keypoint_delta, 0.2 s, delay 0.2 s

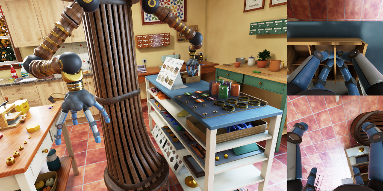R -280 350 633, 0 100 0, 73 0 68, 195, tips 0 -110 179, 109 0 179, 0 109 179, -109 0 179. L 500 440 1840, 0 100 1, 86 0 -52, 7, tips 0 14 178, 13 -1 179, 0 -13 178, -14 1 178. Base. Camera 505, -3 33 94, 100 9 0

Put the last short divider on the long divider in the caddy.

R500500500m500500500 L500505501493500504505500497t502492496i488507493m496511494r508493495 B500500500
